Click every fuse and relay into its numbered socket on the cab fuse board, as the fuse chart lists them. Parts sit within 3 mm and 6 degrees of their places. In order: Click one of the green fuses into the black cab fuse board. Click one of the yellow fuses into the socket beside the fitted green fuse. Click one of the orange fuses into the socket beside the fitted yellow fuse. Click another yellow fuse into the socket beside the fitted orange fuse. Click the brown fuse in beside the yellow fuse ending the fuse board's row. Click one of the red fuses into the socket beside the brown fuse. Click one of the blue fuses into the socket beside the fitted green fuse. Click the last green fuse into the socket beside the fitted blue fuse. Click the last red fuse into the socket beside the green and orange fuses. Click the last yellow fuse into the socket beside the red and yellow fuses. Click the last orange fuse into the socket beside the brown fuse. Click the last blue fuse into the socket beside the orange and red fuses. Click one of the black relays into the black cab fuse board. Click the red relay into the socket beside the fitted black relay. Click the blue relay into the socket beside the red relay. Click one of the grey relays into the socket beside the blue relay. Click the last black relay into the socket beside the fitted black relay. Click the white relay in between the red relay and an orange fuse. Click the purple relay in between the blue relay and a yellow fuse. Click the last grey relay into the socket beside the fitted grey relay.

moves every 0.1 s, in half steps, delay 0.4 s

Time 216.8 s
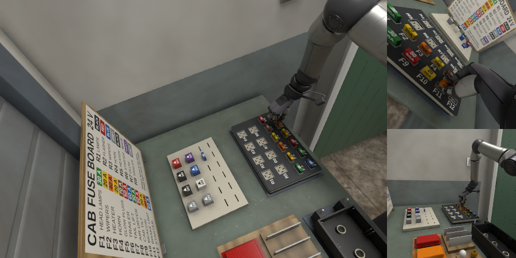C551 R548671387500600500405499470000t513530605i514546605m506538554r492536548e566561365

hold
hold
R501498498
hold
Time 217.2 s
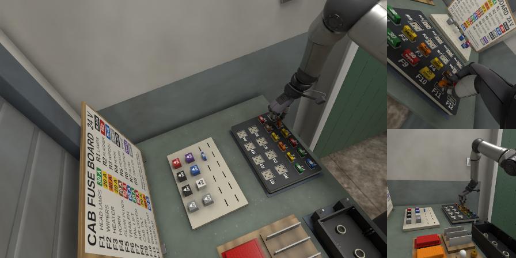C551 R548670387500600500405500470000t513529605i514546605m506538554r492536548e566560364

R503502499
R501506498
R501510498
R501512498
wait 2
R501502498
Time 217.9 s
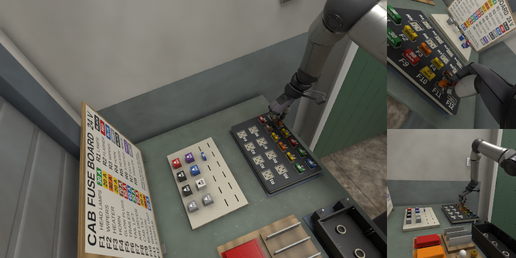C551 R549670387500600500405500470000t513529605i514546605m506538554r492536548e566560364

hold
hold
R501504498t502515494i502487495m500499501r500500501
R503506499t503523490i504479491
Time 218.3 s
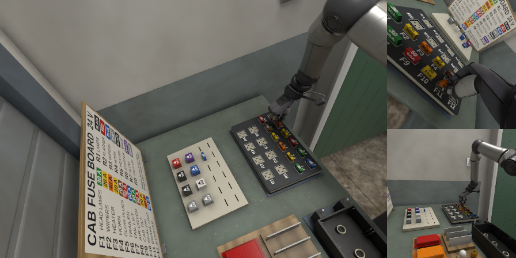C551 R549671387500600500405499470000t513529605i514546605m506538554r492536548e566561365

R503512499t504526488i505476488r499500500
R503516499i505475487m500500499
R501522498t503524489r500500499
R500522500
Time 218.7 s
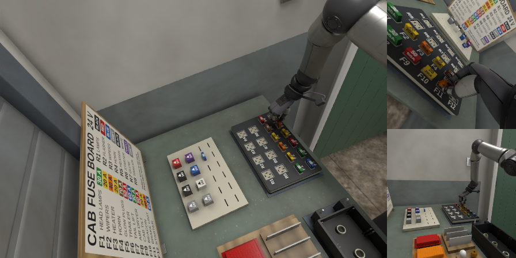C551 R549671387500600500405499470000t513530604i513547606m506537554r492536548e566562365

R503522499501502498500
R503518499
R501508498
R503496499
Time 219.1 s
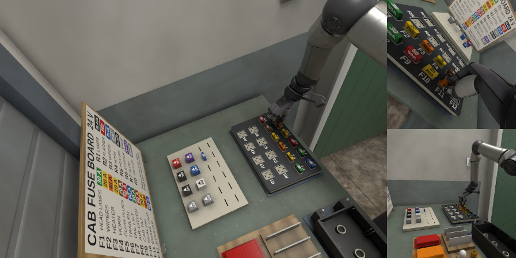C551 R549673387499600500405499470000t513531604i514546606m506537554r491536548e567563366

R501492498
R501492498
R501492498
hold
